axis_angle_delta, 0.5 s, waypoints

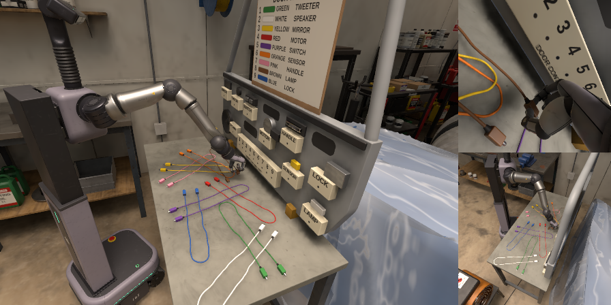R 481 -534 43, -5 -12 -99, 87 -48 1, 4, tips 16 27 91, 15 49 92, 5 38 53, -8 35 48. Base. Camera -293 -1093 673, 69 55 -48, 64 -77 3

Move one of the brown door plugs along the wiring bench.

position: -0.6 2.7 2.8; rotation: 0.00 0.06 1.00 4.8; gripper: 0.0; thumb: 0.2 2.2 -1.5; index: 0.5 -2.1 -1.7; middle: 0.0 0.0 0.0; ring: 0.0 0.0 0.0
base: 0.0 0.0 0.0
